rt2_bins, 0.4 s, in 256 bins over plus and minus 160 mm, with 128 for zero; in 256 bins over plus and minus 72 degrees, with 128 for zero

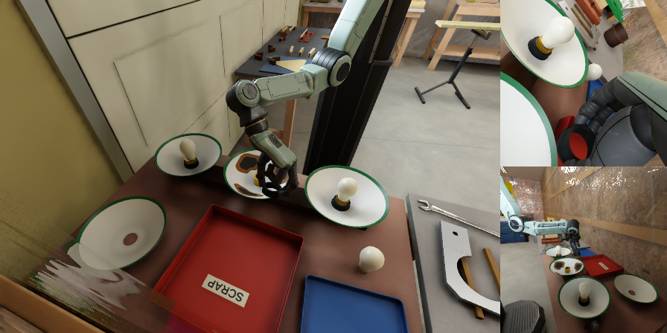R 587 -193 968, 30 -5 -95, 20 98 1, 45, tips 20 23 148, 31 87 150, 8 88 150, -13 52 67. Base. Camera 1023 -114 1460, -69 -23 -69, -32 95 -1

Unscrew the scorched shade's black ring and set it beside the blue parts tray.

0 166 195 114 132 129 97 188 128 128 128 128 128 128 128 128 128 128 128 128 128 128 128
